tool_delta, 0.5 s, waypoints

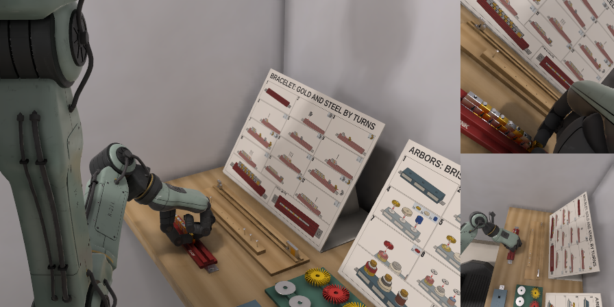R -89 740 1045, 17 98 -9, 92 -13 38, 0, tips 22 45 128, 25 66 131, 9 54 76, -13 52 68. Camera 756, -1 45 89, 100 2 0

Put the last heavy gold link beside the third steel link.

R509499499499502500500t501506496i501493497m500500500r500500500
